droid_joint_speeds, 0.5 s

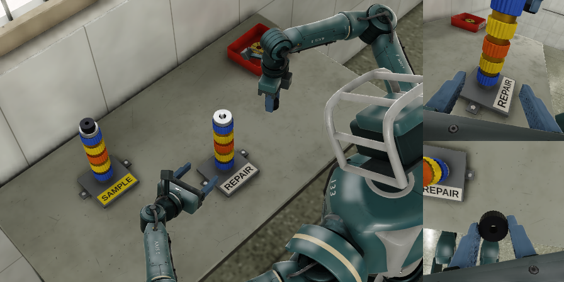R joints 114 38 -92 103 -68 99 -129, 421 -144 206, 0 0 -100, 26 -97 0, 38. L joints 90 62 -104 102 -11 42 -93, 467 117 124, 9 -96 -26, -99 -10 1, 76. Torso joints 242. Base. Camera -141 746 1375, 41 -46 -79, -78 -62 -4

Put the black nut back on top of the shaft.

[0.23, -0.47, 0.03, -0.64, 0.20, 0.20, -0.63, 1.00, 0.00, 0.00, 0.00, 0.00, 0.00, 0.00, 0.00, 0.31, -0.001, 0.000, 0.000, 0.000]
